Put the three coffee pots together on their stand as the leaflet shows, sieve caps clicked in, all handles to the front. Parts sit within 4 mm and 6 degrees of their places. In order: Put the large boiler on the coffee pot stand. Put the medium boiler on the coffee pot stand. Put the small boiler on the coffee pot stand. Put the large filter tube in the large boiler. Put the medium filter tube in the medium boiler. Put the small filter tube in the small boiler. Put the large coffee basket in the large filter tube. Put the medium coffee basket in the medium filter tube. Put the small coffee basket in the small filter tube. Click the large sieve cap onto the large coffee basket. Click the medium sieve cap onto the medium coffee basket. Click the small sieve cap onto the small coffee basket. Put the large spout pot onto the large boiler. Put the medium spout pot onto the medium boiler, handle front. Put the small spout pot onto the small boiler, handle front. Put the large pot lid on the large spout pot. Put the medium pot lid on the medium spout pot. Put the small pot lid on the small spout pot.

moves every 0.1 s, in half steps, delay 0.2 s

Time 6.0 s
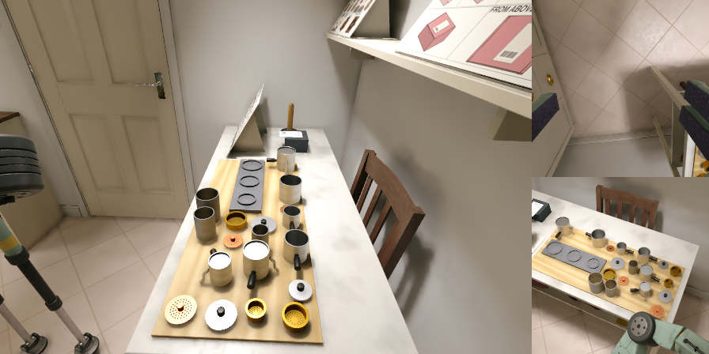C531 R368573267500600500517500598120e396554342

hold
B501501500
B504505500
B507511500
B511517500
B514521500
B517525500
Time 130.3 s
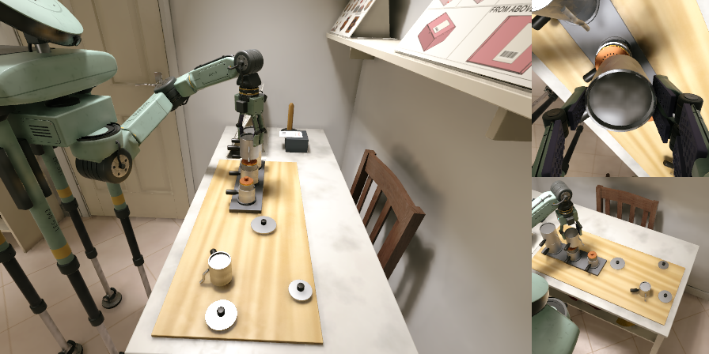C531 R487591469500600500578500437066e411563506

hold
R500500500
hold
hold
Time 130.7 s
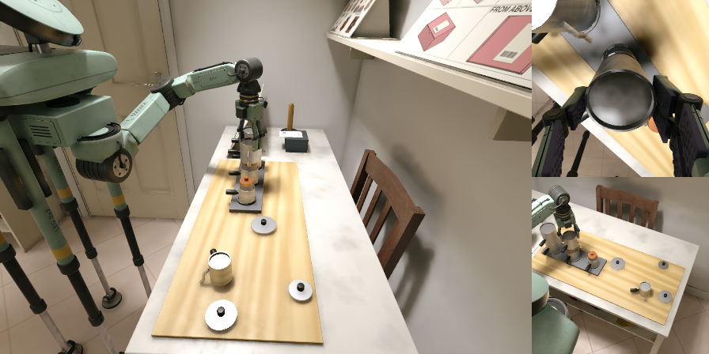C531 R487597471500600500576500435066e409564507

R500504500
R500508502
R500510502
R500510500
hold
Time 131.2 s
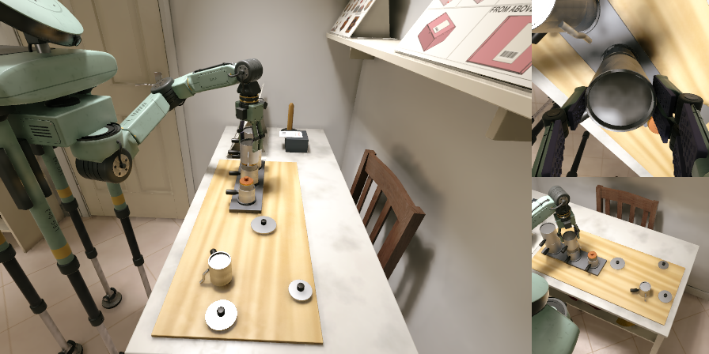C531 R487598471500600500576500435066e408564507

hold
hold
R500502500
R500504500
hold
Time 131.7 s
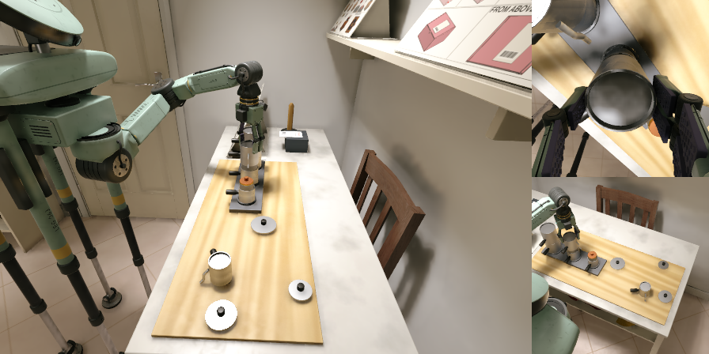C531 R487599471500600500576500435066e408565507

hold
hold
R500512500
R500524500
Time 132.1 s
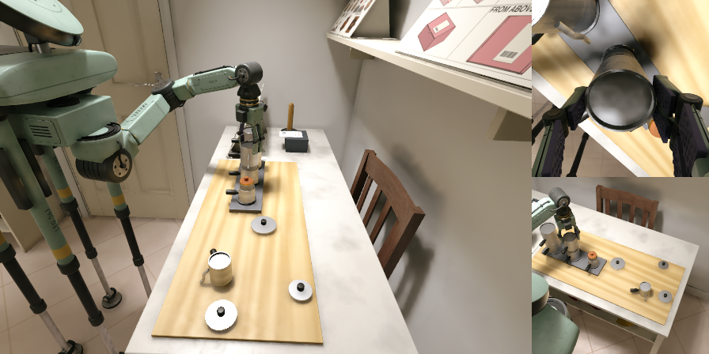C531 R487600472500600500576500435066e408566508

R500522500
R500514500500500500513
hold
R500502500
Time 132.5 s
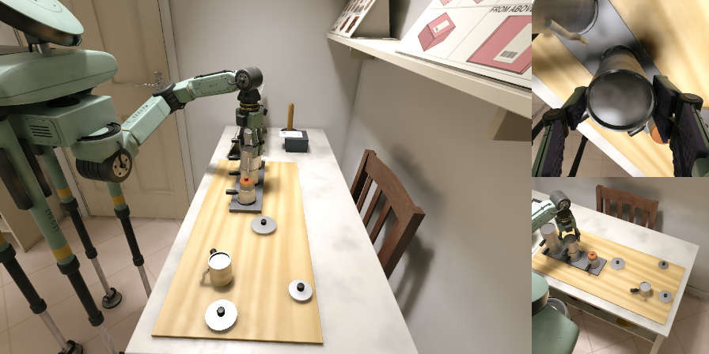C531 R487604471500600500576500435066e408568508

hold
hold
hold
R499470492500502500500e501480492
R497442479500502500503e505464485
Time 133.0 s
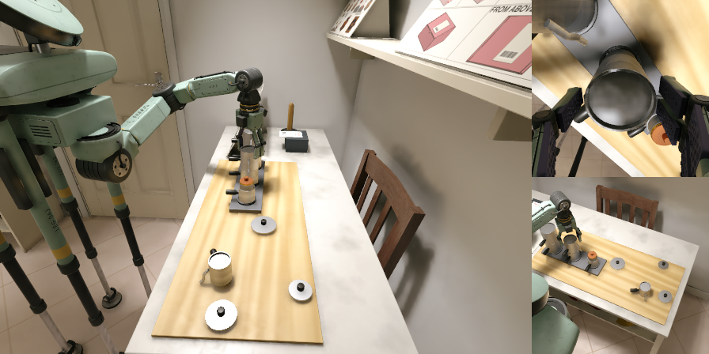C531 R487604471500600500576500435079e408568509

R493440448500506500500e516462478
R491454419500510500500e526468476
R490472401500510500500e533474475
R487490394500512500500e537478474
